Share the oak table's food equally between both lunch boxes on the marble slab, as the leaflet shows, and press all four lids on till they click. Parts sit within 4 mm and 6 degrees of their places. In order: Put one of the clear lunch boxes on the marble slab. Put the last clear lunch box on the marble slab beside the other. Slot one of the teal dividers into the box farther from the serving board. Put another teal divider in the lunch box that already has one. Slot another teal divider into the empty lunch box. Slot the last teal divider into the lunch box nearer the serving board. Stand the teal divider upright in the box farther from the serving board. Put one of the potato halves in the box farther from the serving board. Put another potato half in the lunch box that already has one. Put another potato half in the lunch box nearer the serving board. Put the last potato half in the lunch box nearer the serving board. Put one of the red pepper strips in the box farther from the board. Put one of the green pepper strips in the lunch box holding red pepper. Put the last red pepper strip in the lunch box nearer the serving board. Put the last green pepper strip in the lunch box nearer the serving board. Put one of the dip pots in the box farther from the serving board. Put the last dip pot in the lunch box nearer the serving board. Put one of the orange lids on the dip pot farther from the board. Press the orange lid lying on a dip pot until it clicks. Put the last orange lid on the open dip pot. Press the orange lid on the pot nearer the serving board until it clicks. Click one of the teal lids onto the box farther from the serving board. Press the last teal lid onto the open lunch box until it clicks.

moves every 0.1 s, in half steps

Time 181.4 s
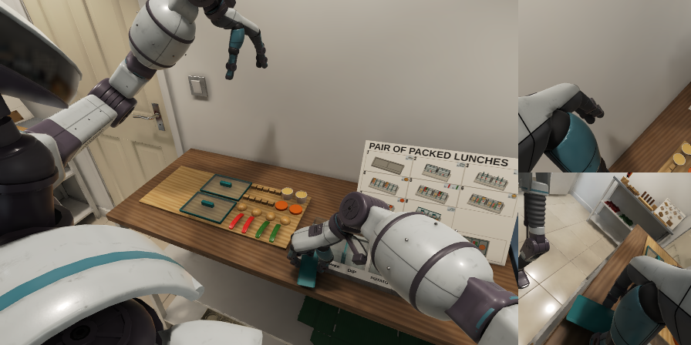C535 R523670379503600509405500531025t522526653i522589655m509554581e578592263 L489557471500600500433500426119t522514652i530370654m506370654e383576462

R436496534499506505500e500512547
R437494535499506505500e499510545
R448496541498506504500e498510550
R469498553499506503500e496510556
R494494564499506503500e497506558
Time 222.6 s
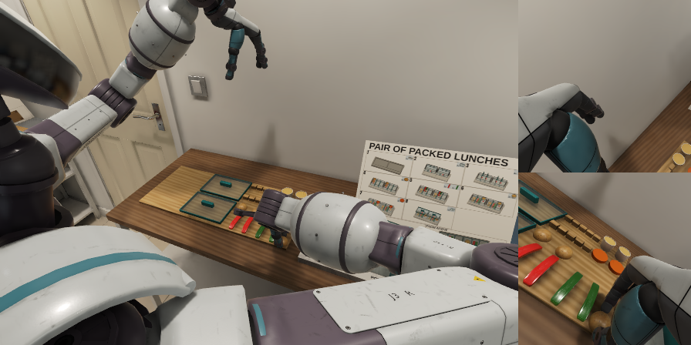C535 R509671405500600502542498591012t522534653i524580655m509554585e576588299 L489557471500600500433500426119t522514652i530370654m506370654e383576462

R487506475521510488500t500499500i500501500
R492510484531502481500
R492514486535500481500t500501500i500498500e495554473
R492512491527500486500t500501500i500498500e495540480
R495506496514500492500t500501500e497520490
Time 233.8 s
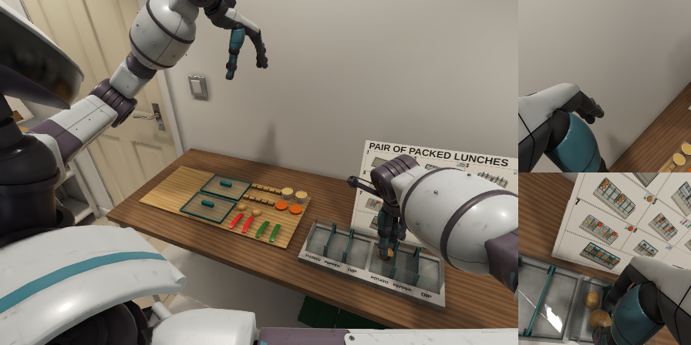C535 R579658381486594468571532563013t522535653i523582654m509555578e581572268 L490557471500600500433500426119t522514652i530370654m506370654e383576462

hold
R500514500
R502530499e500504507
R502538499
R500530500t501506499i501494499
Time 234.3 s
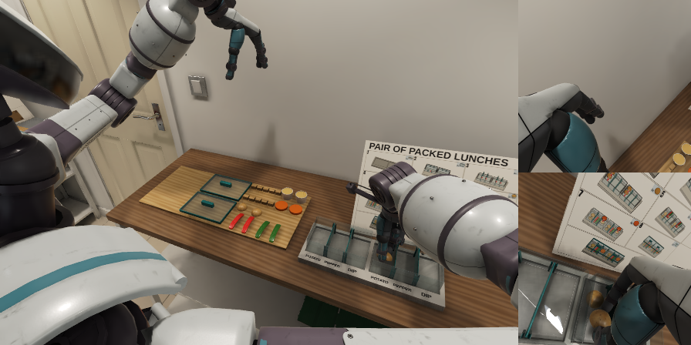C535 R579663380486594468571532563013t522535653i523582654m509555578e581573268 L490557471500600500433500426119t522514652i530370654m506370654e383576462

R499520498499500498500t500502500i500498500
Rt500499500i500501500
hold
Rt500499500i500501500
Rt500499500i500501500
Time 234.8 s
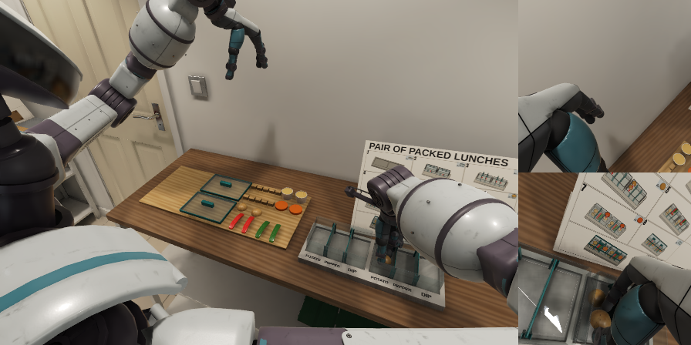C535 R579665380487594468571531563015t522534653i523584655m509555578e581574269 L489557471500600500433500426119t522514652i530370654m506370654e383576462

Rt500499500i500501500
Rt500497500m500499506
Rt500497500i500501500m500498509
Rm500498509
R500498500t500498500i500501500m500500507
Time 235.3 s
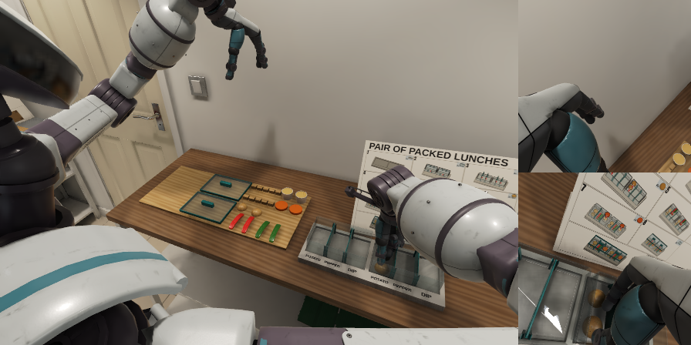C535 R579665380487594468571531563017t522532653i523585655m509553587e581574269 L490557471500600500433500426119t522514652i530370654m506370654e383576462

R500486500t500498500m500501504
R500472500
R500464500t500498500
R500466500m500500502
R500478500t500500501
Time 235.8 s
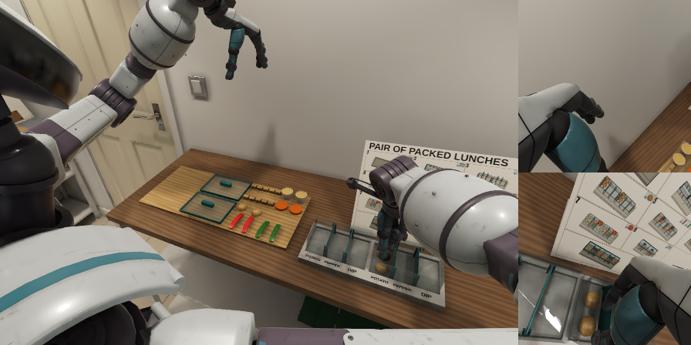C535 R579657380487594468571531563020t521529653i523586655m509554591e581572268 L489557471500600500433500426119t522514652i530370654m506370654e383576462

Rm500500502
Rt500501500
Rm500500501
hold
R497500499503492498500
R496498498506484499500t500501500i500499500
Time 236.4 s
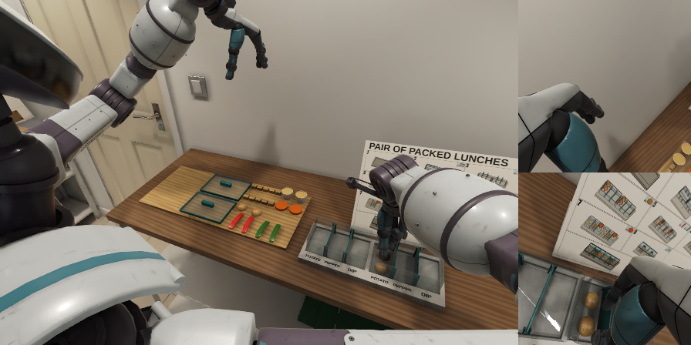C535 R579657380489594469569530566019t522530653i523586655m509554592e581572267 L490557471500600500433500426119t522514652i530370654m506370654e383576462

R497500495508482498500i499500500
R500500496510480497500t500504499i500496499m500500499
R495504496510478497500t500501500i500499500m500500501e498498473
R495502496509480499500t500503500i501496500
R498502497509480499500i500498501
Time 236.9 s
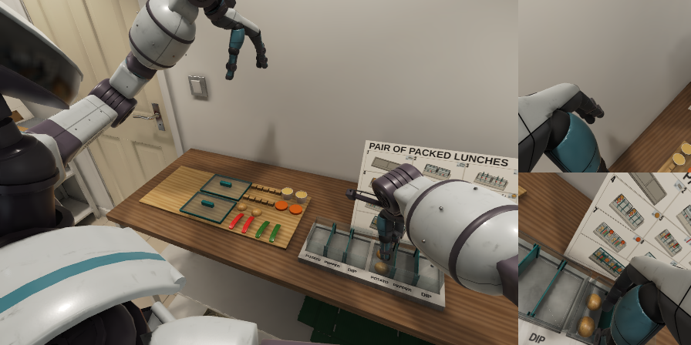C535 R578657379496597475556523580015t522533653i523583655m509554593e581572260 L490557471500600500433500426119t522514652i530370654m506370654e383576462

R498502497509480499500t499505500i500496500
R497504495509480499500t499507500i500496500
R497502495510478501500t500503500i501495500
R498502497510478501500t500503500
R498502497510482501500t500503500i500496500
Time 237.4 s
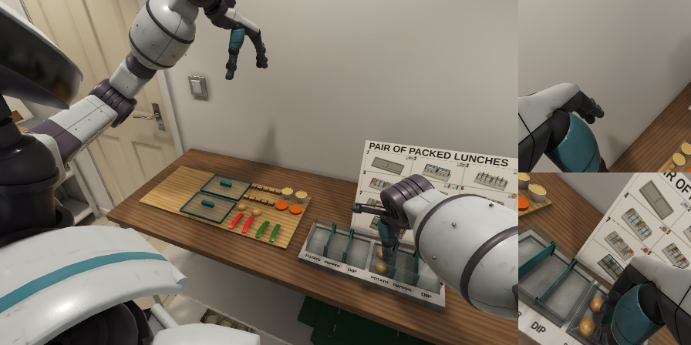C535 R578658379501598482539516591006t521539653i524577655m509554593e580573253 L490557471500600500433500426119t522514652i530370654m506370654e383576462

R499502498507488500500i500495500
Rt500503500i500495500
Rt500504500i501495500
hold
Rt500499500i500499500
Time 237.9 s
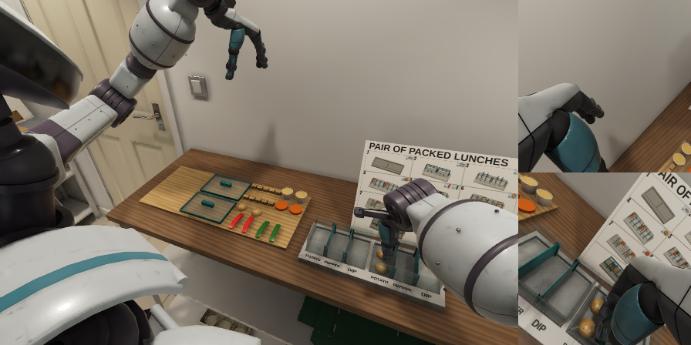C535 R578658379502599485536514592000t521544653i525571655m509554593e579574250 L489557471500600500433500426119t522514652i530370654m506370654e383576462

R499502498t500503499i500496499m500500498
R499512498t500502500i500499500m499500500
R499522498i500498499m500500499
R501530497t501504499i501495499m500500497
R501530497t500500501i500501500m500501500e500504504
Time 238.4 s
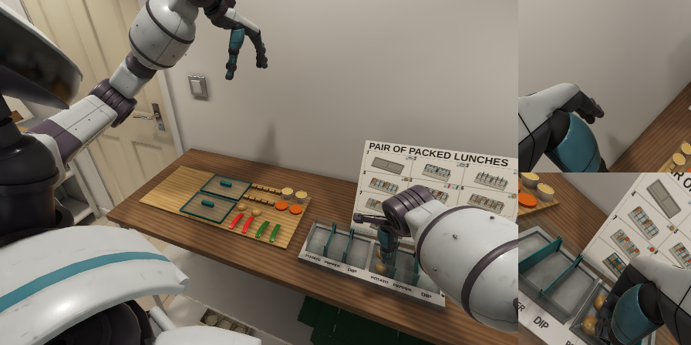C535 R578663378501599485536514592000t522547652i525567654m509554591e579575251 L489557471500600500433500426119t522514652i530370654m506370654e383576462

R501526497m500500501
R499520498i499504501
R499518498t500499500m500500501
R501516497
R502510499
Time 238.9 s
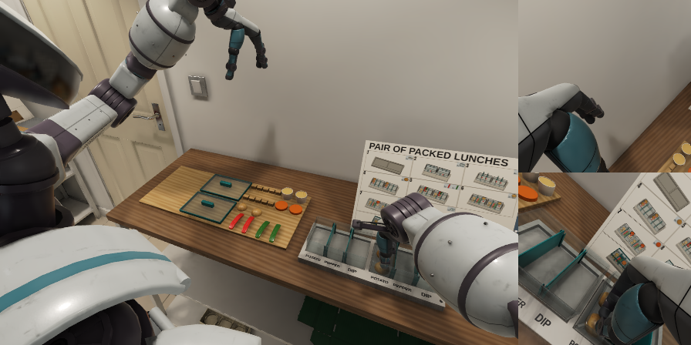C535 R578667378501599485536514592000t522547653i524571655m509554593e579576252 L489557471500600500433500426119t522514652i530370654m506370654e383576462

R501506502t500497500
R501506502
R502504503
R502504503t500497501
R500504504
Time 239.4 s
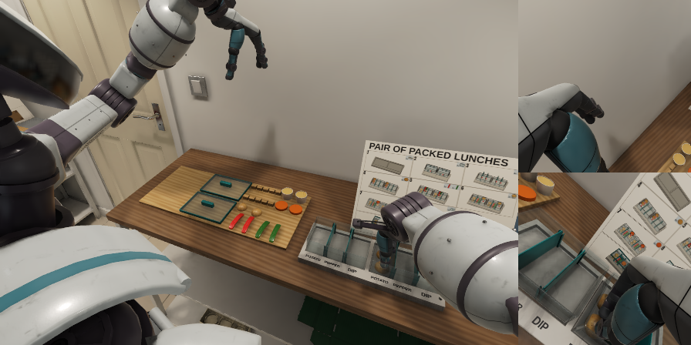C535 R578668379501599484536514592000t521545653i524571655m509554593e579577253 L489557471500600500433500426119t522514652i530370654m506370654e383576462

R500502504t500498501
R501502506
R501504506
R503502505t500501500
R502496503t500502500
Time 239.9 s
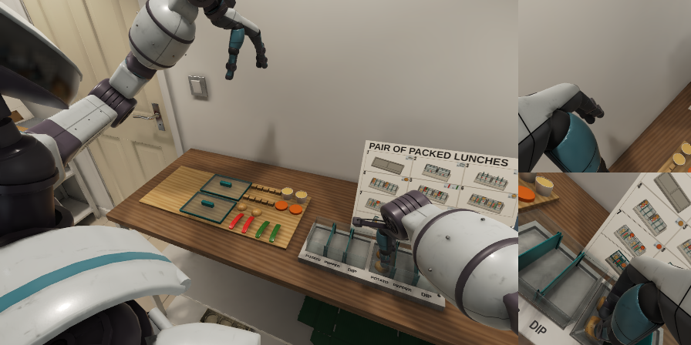C535 R579668381501599485536514592000t521543654i524571655m509554593e579577254 L489557471500600500433500426119t522514652i530370654m506370654e383576462

R501486502t500503499
R501468502t501503499
R502450499
R506444499e500472488
R515450493502496499500
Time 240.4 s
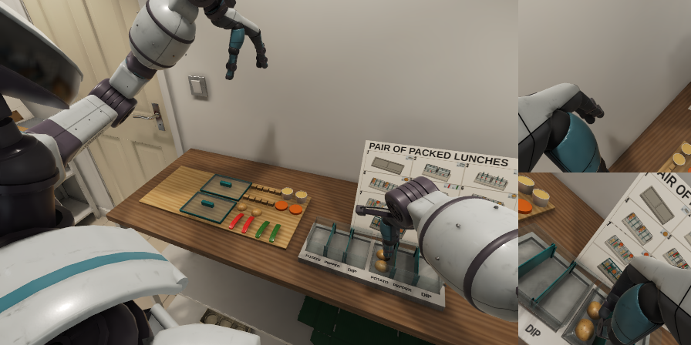C535 R580657381502599485535513593000t522546653i524571655m509554593e579573252 L489557471500600500433500426119t522514652i530370654m506370654e383576462

R542470484505490497500
R566490474509486495500
R579500469513482495500
R579502469513482495500
R568500473511486496500
